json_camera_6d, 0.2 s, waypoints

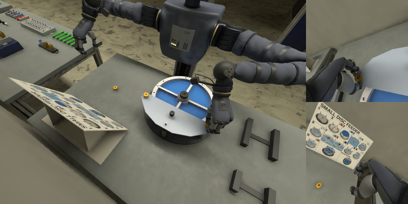R -314 -256 688, -1 60 80, -67 59 -45, 36, tips 15 21 124, 24 72 125, 6 72 125, -10 40 66, -22 39 60. L 230 95 571, -3 61 79, -2 -79 61, 20, tips 15 -30 125, 24 -64 126, 6 -65 126, -10 -41 66, -22 -39 59. Base. Camera 641, 1 -60 -80
{"right": {"position": [-0.314, -0.256, 0.688], "rotation": [0.744, 0.538, -0.396, -0.668, 0.590, -0.454], "gripper": 0.036, "thumb": [0.015, 0.021, 0.124], "index": [0.024, 0.072, 0.125], "middle": [0.006, 0.072, 0.125], "ring": [-0.010, 0.040, 0.066], "little": [-0.022, 0.039, 0.060]}, "left": {"position": [0.230, 0.095, 0.571], "rotation": [-0.999, 0.003, -0.036, -0.024, -0.794, 0.607], "gripper": 0.020, "thumb": [0.015, -0.030, 0.125], "index": [0.024, -0.064, 0.126], "middle": [0.006, -0.065, 0.126], "ring": [-0.010, -0.041, 0.066], "little": [-0.022, -0.039, 0.059]}, "base": [0.000, 0.000, 0.000]}

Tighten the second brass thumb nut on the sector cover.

{"right": {"position": [-0.314, -0.257, 0.688], "rotation": [0.744, 0.538, -0.397, -0.668, 0.590, -0.453], "gripper": 0.036, "thumb": [0.015, 0.021, 0.124], "index": [0.024, 0.072, 0.125], "middle": [0.006, 0.072, 0.125], "ring": [-0.010, 0.040, 0.065], "little": [-0.021, 0.039, 0.060]}, "left": {"position": [0.231, 0.094, 0.571], "rotation": [-1.000, -0.013, -0.009, 0.005, -0.800, 0.600], "gripper": 0.005, "thumb": [0.016, -0.040, 0.121], "index": [0.023, -0.061, 0.124], "middle": [0.006, -0.062, 0.123], "ring": [-0.010, -0.041, 0.063], "little": [-0.021, -0.039, 0.057]}, "base": [0.000, 0.000, 0.000]}
